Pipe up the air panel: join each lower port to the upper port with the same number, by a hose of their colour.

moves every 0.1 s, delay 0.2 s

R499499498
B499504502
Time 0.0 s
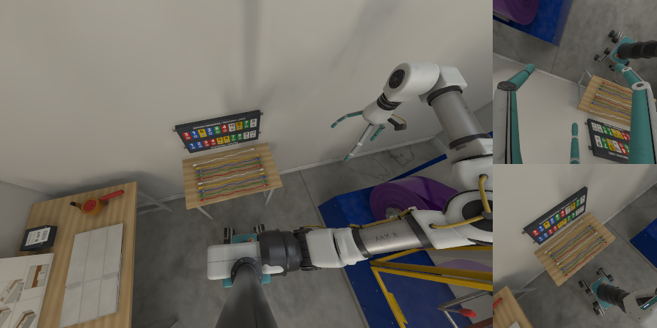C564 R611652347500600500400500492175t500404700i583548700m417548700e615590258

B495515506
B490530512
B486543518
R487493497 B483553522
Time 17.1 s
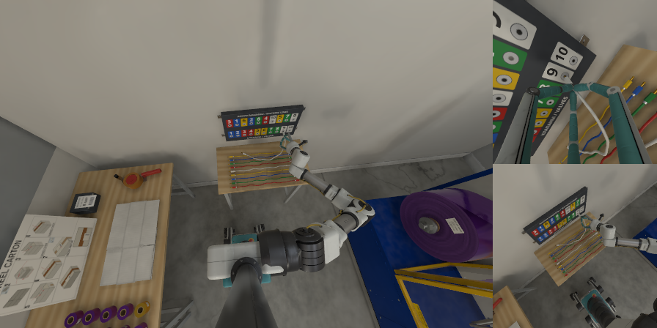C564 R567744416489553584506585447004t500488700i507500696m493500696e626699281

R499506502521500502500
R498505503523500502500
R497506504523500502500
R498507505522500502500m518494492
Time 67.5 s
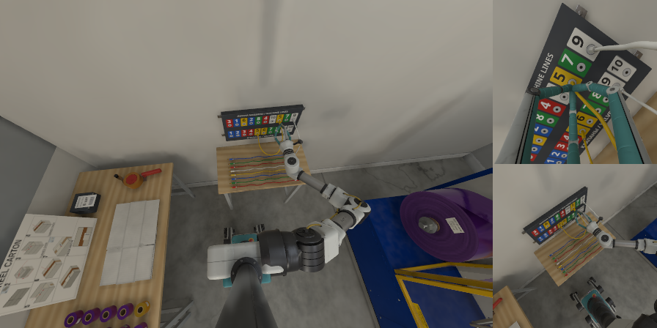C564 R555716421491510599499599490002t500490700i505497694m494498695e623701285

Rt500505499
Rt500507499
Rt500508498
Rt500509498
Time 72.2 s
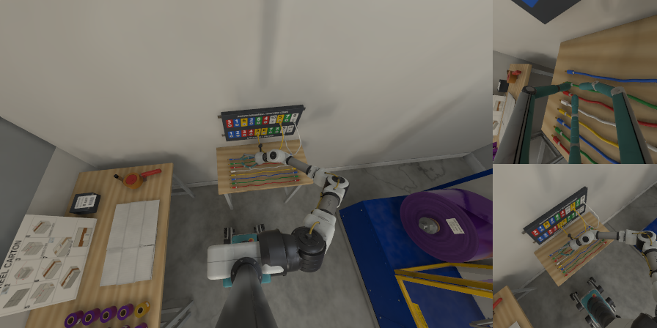C564 R492773388429566523563575480021t500483700i515509700m486509700e603697311

hold
hold
R499498500
hold
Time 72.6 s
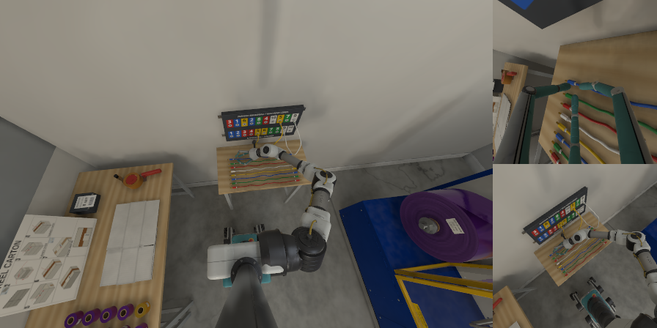C564 R485775395430568521565573480021t500483700i515509700m486509700e594699317

hold
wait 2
R493504501
R487509504
R483515505
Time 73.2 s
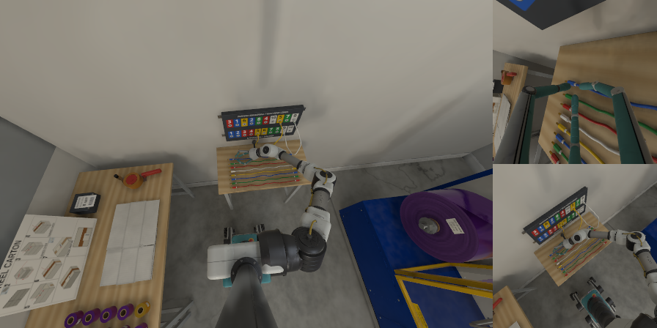C564 R485775395430568521565573480021t500483700i515509700m486509700e594699317

R484518505
R489519502
R495518500
R499512499
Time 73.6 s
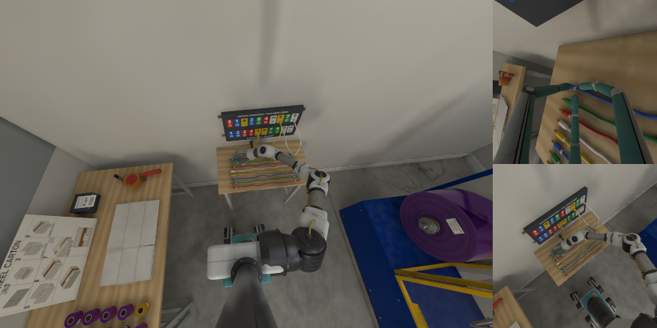C564 R480780397430568521565573480021t500483700i515509700m486509700e589702318

hold
R499502498
hold
hold
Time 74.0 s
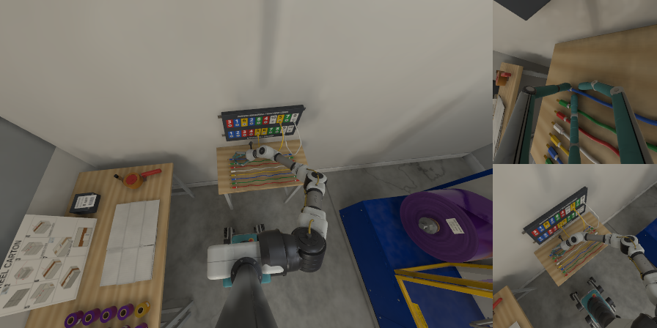C564 R480783397430568521565573481019t500483700i514507699m486507699e586705318

Rt500508500i475487489m525487489
hold
hold
hold
Rt500506498m518495492
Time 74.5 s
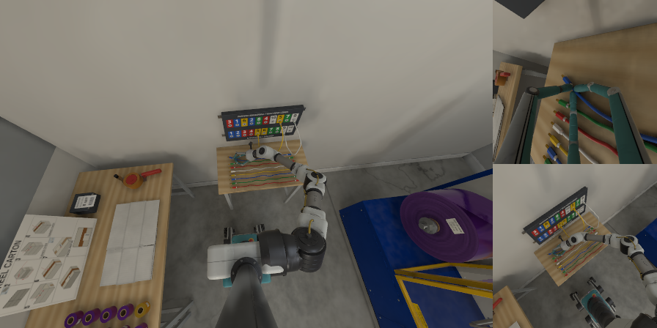C564 R480784397430568520565573480005t500488700i506500696m493499696e586705318

Rt500505499
Rt500504499
hold
hold
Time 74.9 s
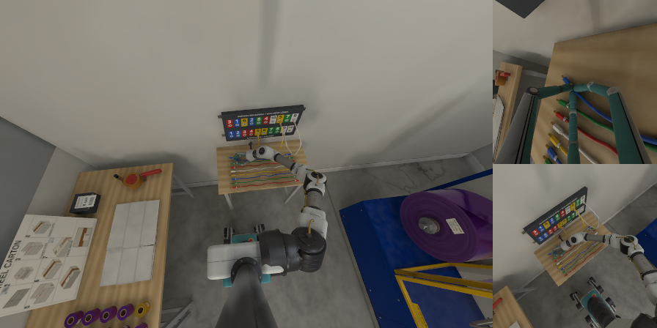C564 R480784397430568521565573480004t500488701i506500696m493499696e586705318

R502488499
R505478499
R507469500e515480505
R508469499
R506476500
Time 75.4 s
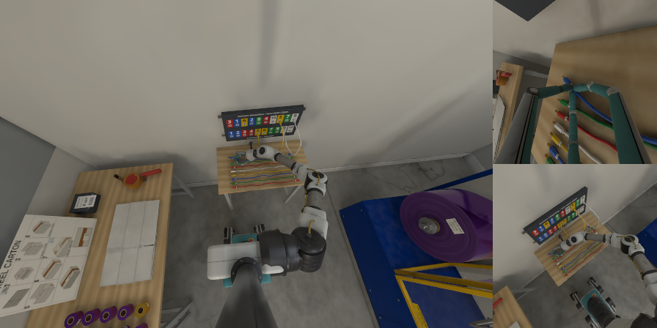C564 R480781397430568521565573481004t500488701i506500696m493499696e588703318

R503486499
hold
R499497499500499500500
hold
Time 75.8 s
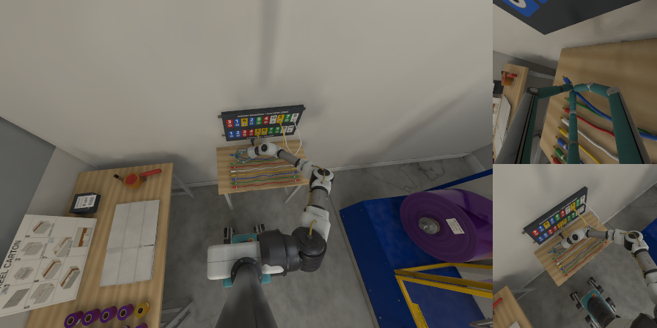C564 R483773397430568521565573480004t500488701i506500696m493499696e592698319

hold
hold
R500493491502504503500
R501487483504508508500
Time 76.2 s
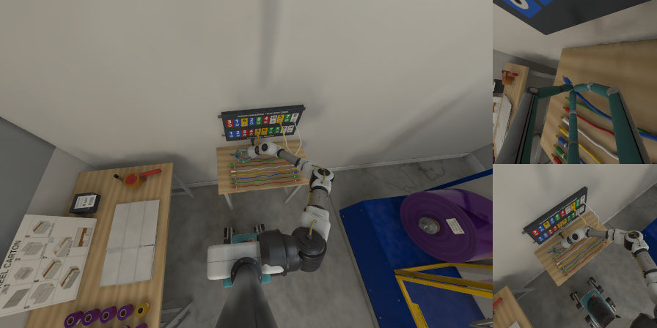C564 R483773397430568520565573481004t500488701i506500696m493499696e592697319

R503483475507513514500
R504481473510515519500i482494492
R504482473510518521500
R503482476509520521500
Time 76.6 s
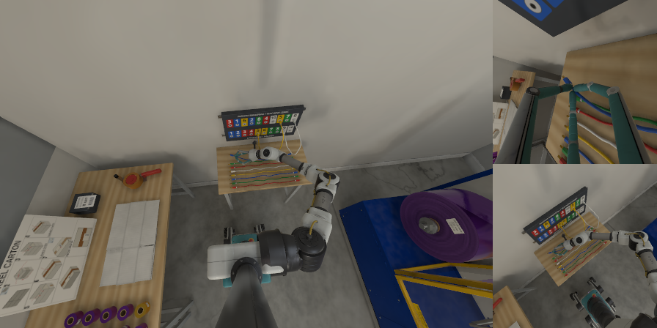C564 R483769393426560530556580479004t500488701i506500696m493499696e598698315

R503483480506520518500
R501484483503519514500
R500485486501518509500
R499485487499516506500
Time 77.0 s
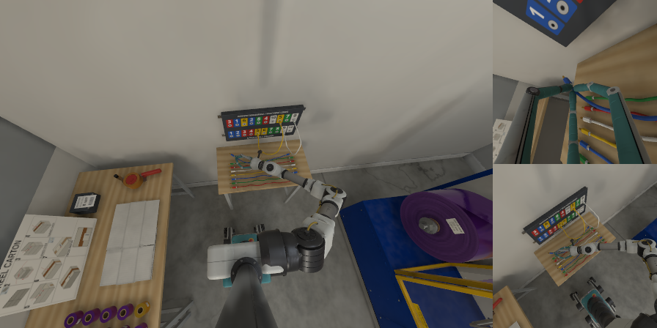C564 R484762387424540551532592477004t500488701i506500696m493499696e607709299

R499486489498515503500
R501487490497514501500
R501487490495514498500
R501486491494513496500
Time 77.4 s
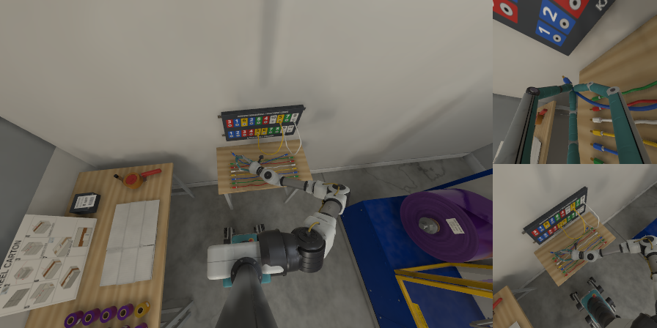C564 R485758384431535564521594472004t500488701i506500696m493499696e610703301

R501485491493513494500
R501485491492513492500
R502483491492514490500
R502482491491515489500
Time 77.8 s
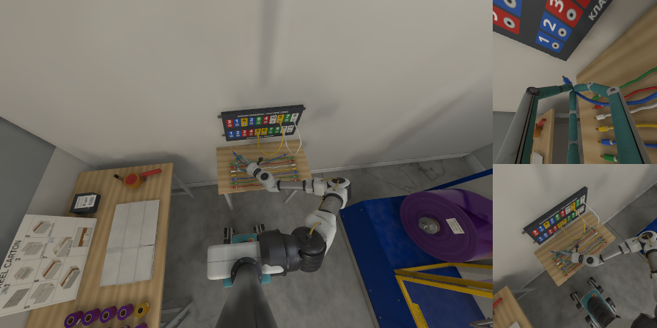C564 R486754382443542571520591462004t500488701i506500696m493499696e609696307

R502481492491516489500
R501481494491517490500
R501480501493520492500
R500481510495523494500
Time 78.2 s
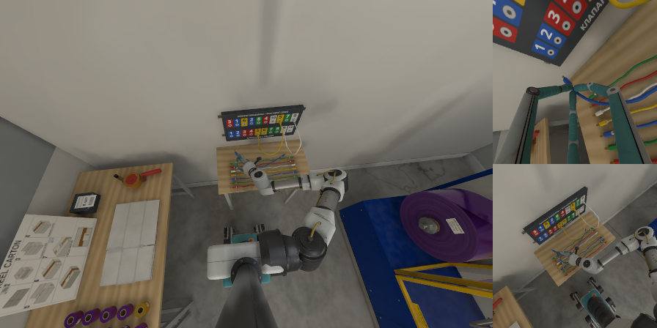C564 R488749380460554574522584450004t500488701i506500696m493499696e605690315

R496485532497523497500
R493492551499520499500
R491496560500514500500
R492498555501509500500
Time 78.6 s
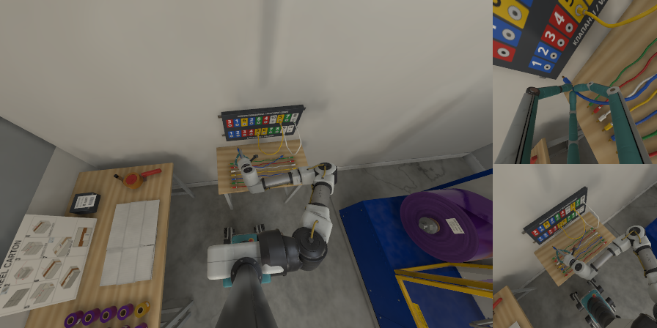C564 R490744386482561577514579441004t500488701i506500696m493499696e593688323

R495498536
R497498518
R499499506
hold
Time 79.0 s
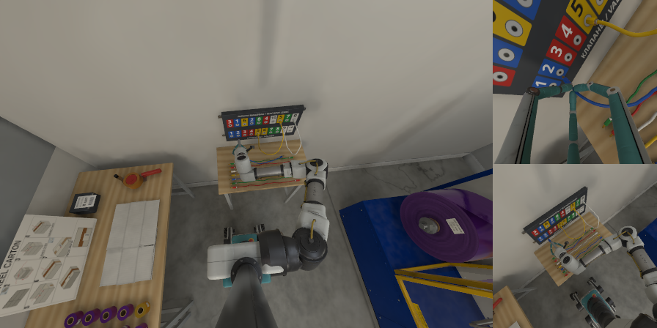C564 R489744402490561579507580440004t500488701i506500696m493499696e584688328

hold
hold
hold
hold
hold
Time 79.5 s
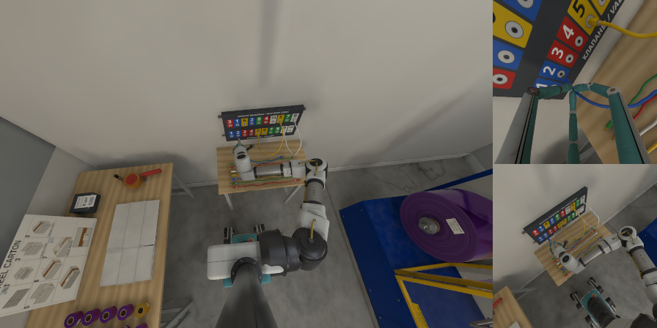C564 R488744404490560579507580440004t500488701i506500696m493499696e583688328

R500497501
R501495504
R501496505
R499498505
R498501504
R497501503
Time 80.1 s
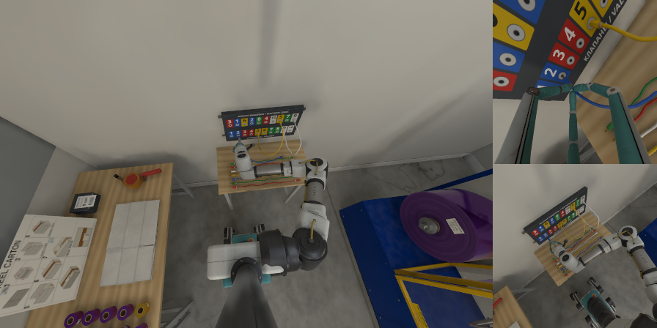C564 R489743405490560579507580440004t500488701i506500696m493499696e584687328

R497501504
R497500505
R498499504
Rt500506498
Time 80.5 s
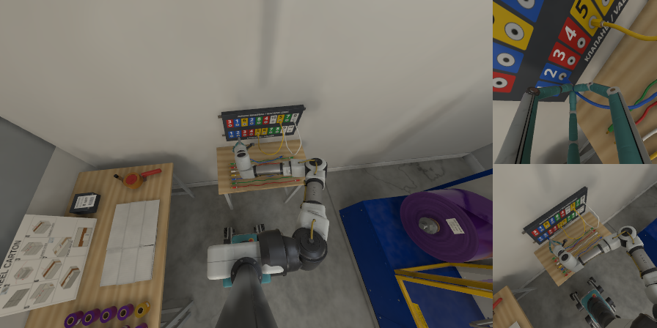C564 R488744407490560579507580440004t500488701i506500696m493499696e583687329

Rt500509497
Rt500511496
Rt500513496
Rt500514495
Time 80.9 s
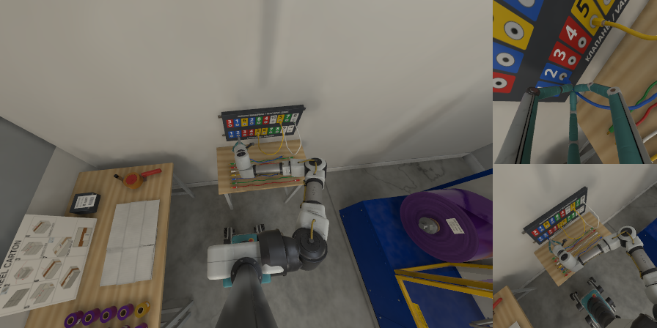C564 R488744407490560579507580440003t500489700i506501696m493500696e582687329

Rt500514496
Rt500507498
R499499501502500500500t500502499
R500501501508500501500t500500499
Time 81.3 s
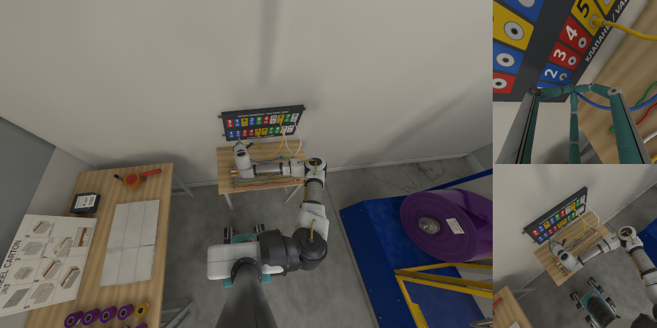C564 R488744408490560579507580440002t500492700i506503696m493502696e582687329

R500503501516500502500
R501505501522500503500t500501500
R500505502524500503500
R500504503525500503500e497525490
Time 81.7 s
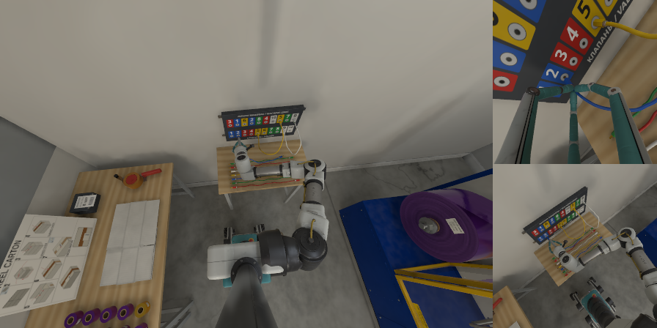C564 R488744408489552585506585448003t500490699i506502696m493501696e583690328

R500504504526500503500e493524491
R500504505526500503500
R499505504524500503500t500501500
R498502507517500502500
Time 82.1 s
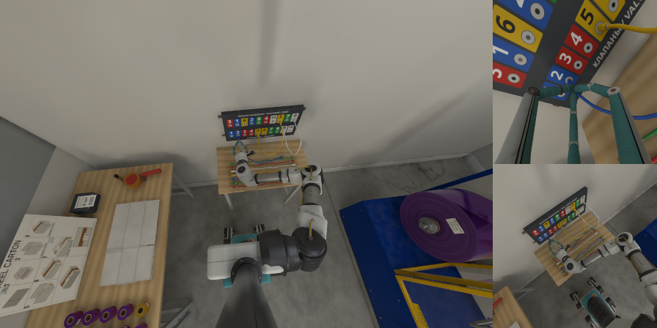C564 R488745409488527595503596473002t500491699i506501696m493500696e582698325

R499500512
R499497515
R500497516
R500497515
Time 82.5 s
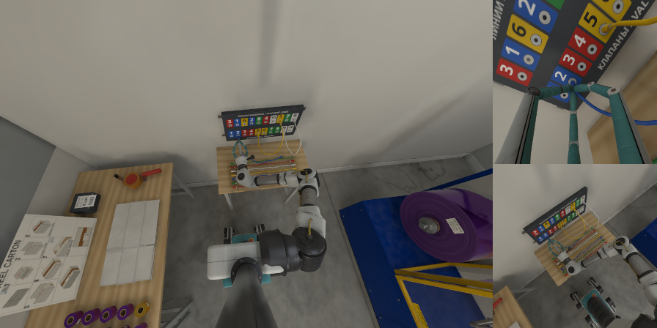C564 R488745411487510599501599490002t500491699i506501696m493500696e578704323

R500497515
hold
hold
Rt500502501
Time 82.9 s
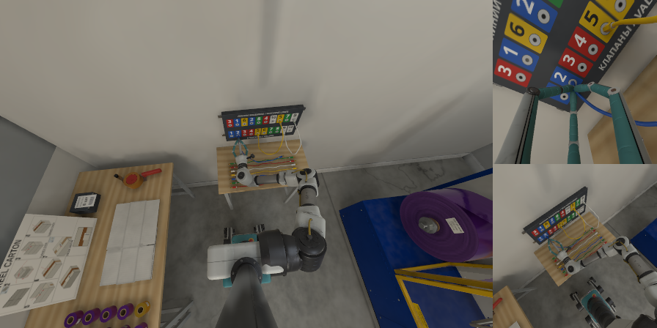C564 R488745413487510599501600490002t500491699i506501695m493500695e578704324

Rt500501501
Rt500502501
hold
R501497507t500502502
R502497500t500501502
R502497496
R502498495t500499500
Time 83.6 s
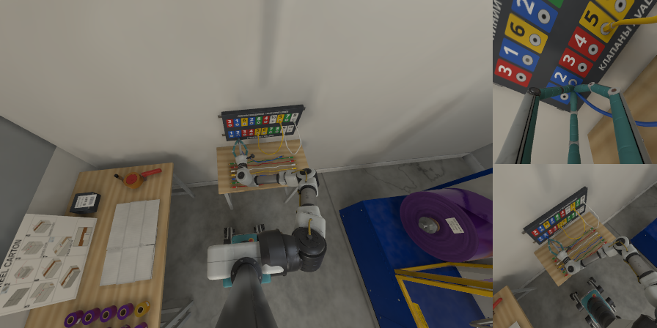C564 R488745413487510599501600490002t500492700i506502696m493501696e578704324

R501498496
R501498497
Rt500501499
hold
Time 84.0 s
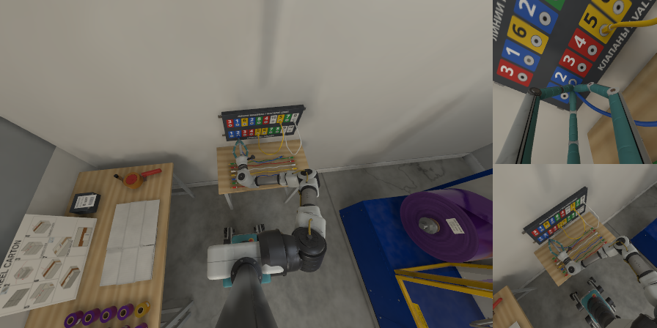C564 R489745410488510599501600490002t500490701i506500696m493499696e579704322

hold
hold
Rt500495499i507508504m494509504
R500497496t500492499i512510504m490513505
R502494482i513511504m489513505e506498498
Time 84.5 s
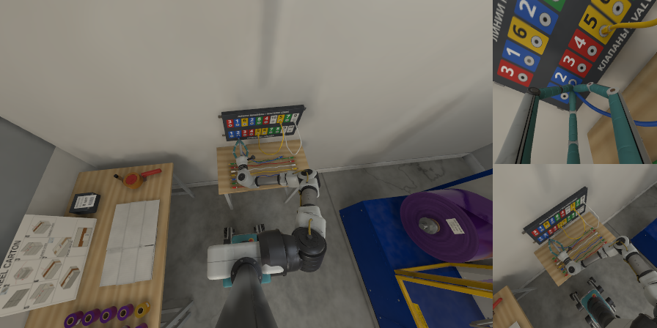C564 R489745409488510599501600491002t500490700i506500696m493499696e580704322

R503492465t500498500i505504501e511500495
R505488444500501500500i499499500m500499500e515504491
R506486430499503500500m503497498e514511487
R507486423498505501500m503497498e509517485
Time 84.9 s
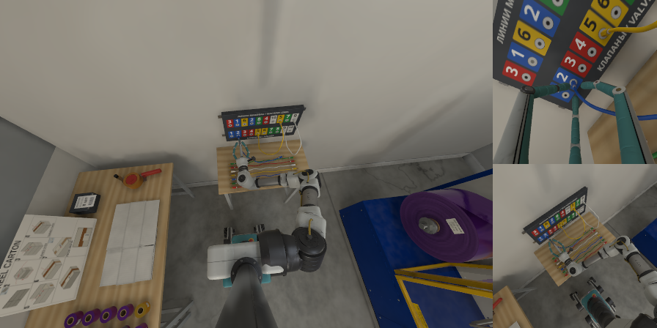C564 R489743405488509599501600491027t500482699i518511700m482512701e581704321

R508488422497507502500e503522483
R514493424495511503500
R521498428493515505500e497542466
R536506443492522508500e501555447
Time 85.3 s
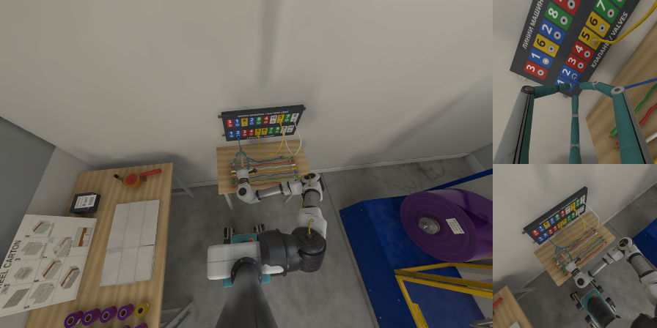C564 R492739382492512599500599488022t500483699i515509700m485509699e584709317

R549513461491527512500e505562430
R559520482492530515500e508557422
R564524498493531517500e506549422
R565527511494531516500e499540427
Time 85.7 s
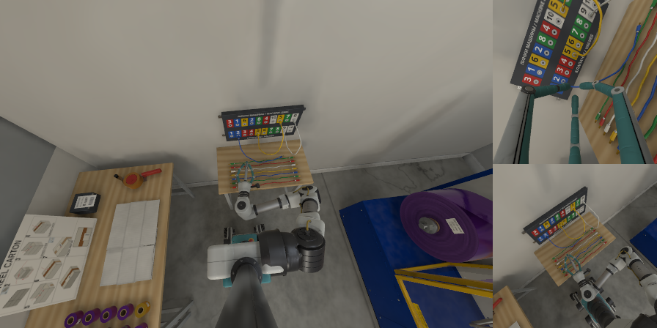C564 R503741362510521597488597480022t500483699i515509700m485509699e584725303

R563529520492531514500e487535435
R557530528486529511500e470531451
R549531535481527508500e453527470
R535532544476523505500e442518498
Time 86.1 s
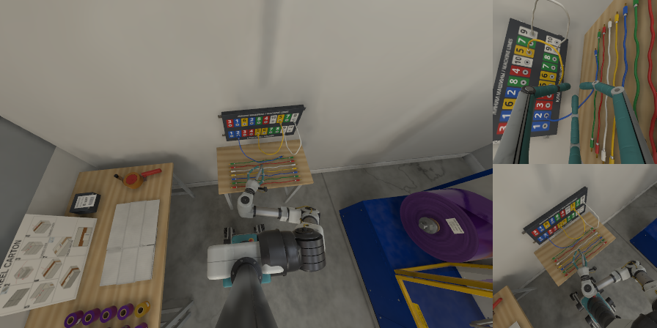C564 R526751363538534586463591480022t500483699i515509700m485509699e583740279

R524534551474519503500e441505526
R517533558475515503500
R517531560479512503500
R524524553485509503500
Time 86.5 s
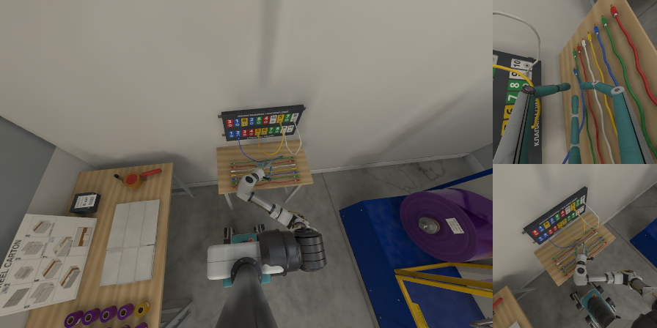C564 R541763375556555562451582472022t500483699i515509700m485509699e567746275

R529517543492506502500
R524509527496503502500
R515503513499501501500
hold
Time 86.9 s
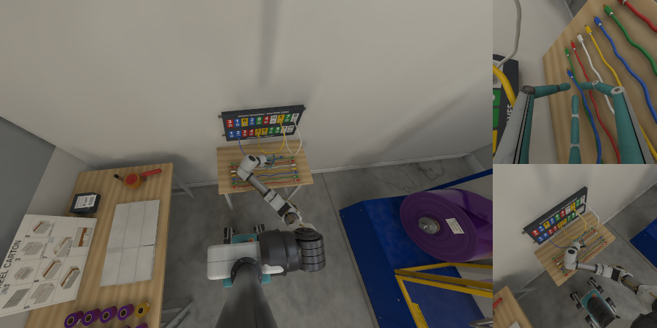C564 R550773391561567542444574462022t500483699i515509700m485509699e558741289

R501498500t500500501
hold
hold
R499499500
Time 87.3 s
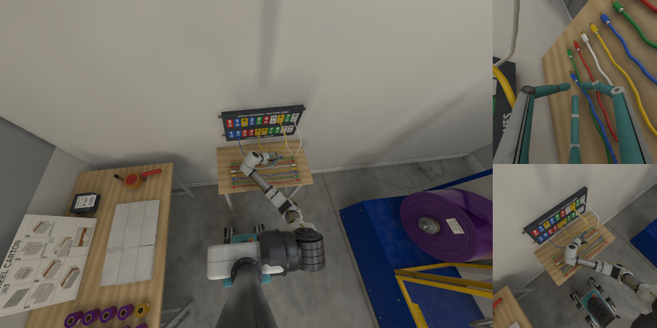C564 R553775395561568541443573462022t500483700i515509700m485509699e559740291

hold
hold
Rt500500499
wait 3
R509500504500501500500
R519503509
R528505514
R529508515500501500500
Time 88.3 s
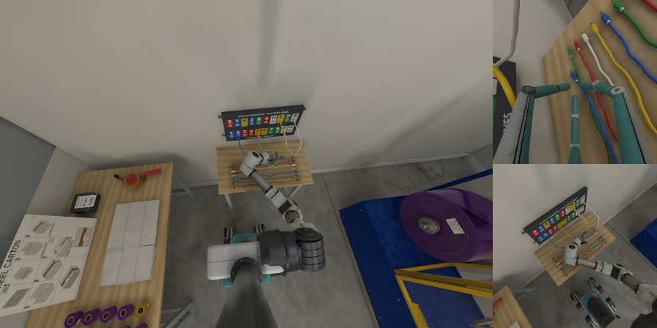C564 R554775395561568541443573462022t500483699i515509700m485509699e559740291

R524512512t500499501
R517515509500501500500
R508513509
R500507512t500501500
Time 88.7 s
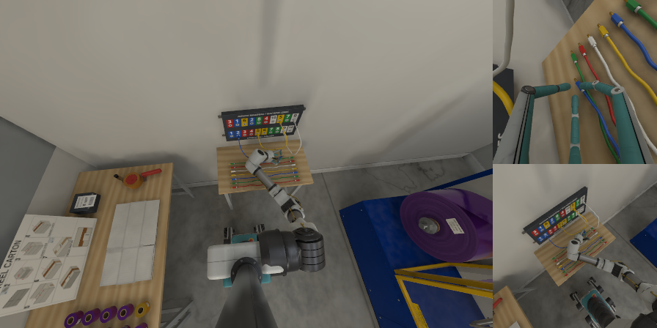C564 R563778400561568540443573463022t500483699i515509700m485509699e563739293

R494501514
R491499513
R484500506i499500499
R477501497
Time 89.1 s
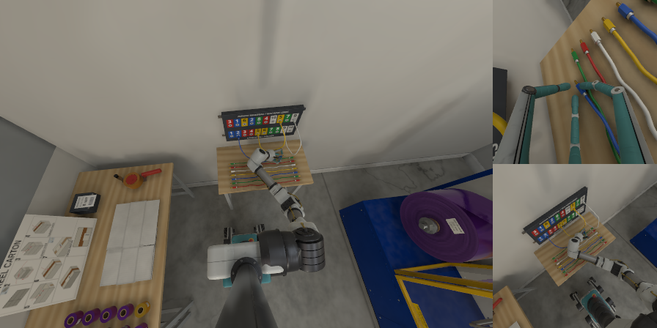C564 R564781404562568539443573463022t500483700i516509700m485509699e562737295

R474503489
R477503487
R485504490t500500499
R492505494
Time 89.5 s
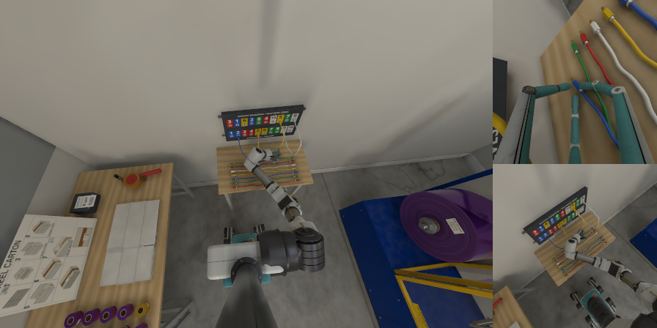C564 R558782404561568540442573463021t500483700i515508699m485509699e557737296

Ri500500501
Ri500502501m500500501
Ri500504501
Ri500505501m500502501
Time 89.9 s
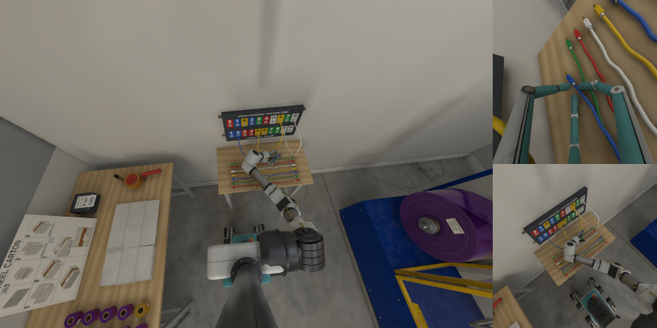C564 R555783402561568540443573463020t500483699i515505699m485507699e556738295

Rt500499501i500506501m500503501
Ri500507501m500504501
Rt500508500i477490489m503500500
Rt500509500i477490490m526488489
Ri482491491m525488489
hold
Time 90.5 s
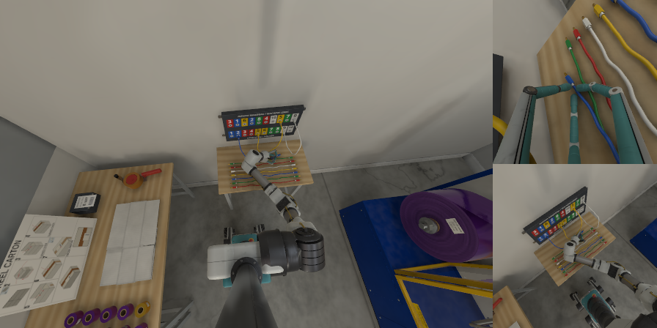C564 R555784402561568540442573463005t500488700i501500693m488505699e556738296

Rm512490493
Ri499503501
hold
hold
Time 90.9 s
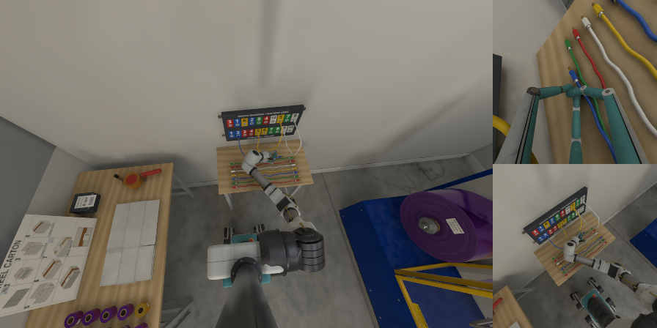C564 R555784402561568539442573463007t500489700i491491687m506501692e556738295

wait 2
R497488498
R494477497
R492468496
R491468496
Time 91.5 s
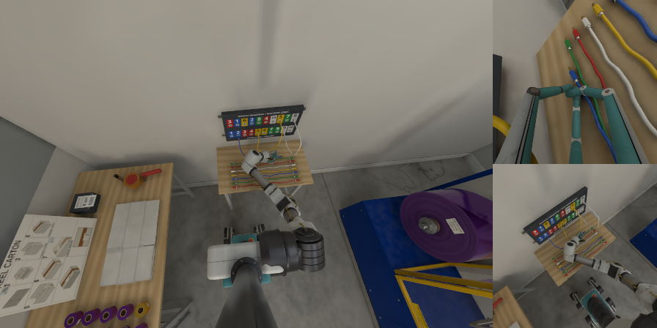C564 R555784402561568539442573463007t500489700i491491687m506501692e556738295

R493476497
hold
hold
hold
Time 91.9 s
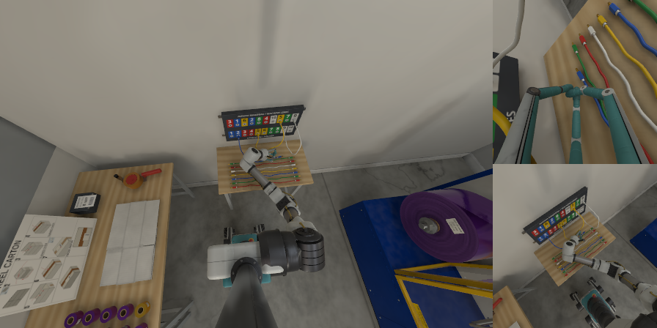C564 R552774401561568540442573463007t500489700i491491687m506501692e555738296

hold
Rt500499499i519515513m484505507
R499499497t500493499i524518513m480508507
R500501488t500492499
R502504479t500494499
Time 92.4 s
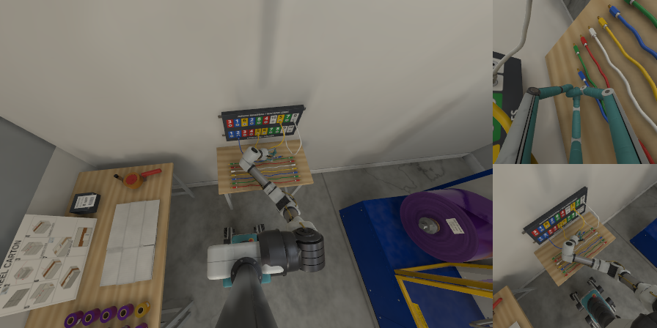C564 R552773401561568540443573463005t500489700i492492689m504503694e555737296

R502504479t500497499
R502501486t500498500m499500500
R500500493t500500501
hold
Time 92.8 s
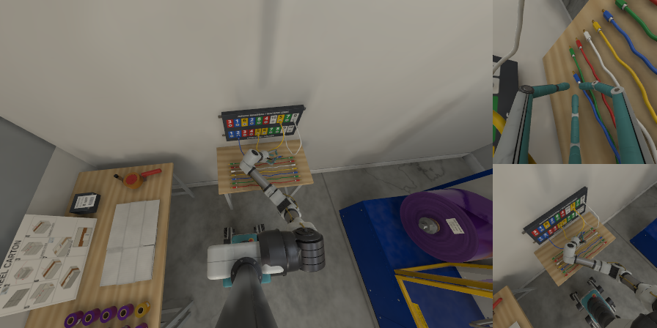C564 R553774396561568540442573463022t500481699i515508699m486509699e557739293

Rt500502500
hold
Rt500502500
hold
hold
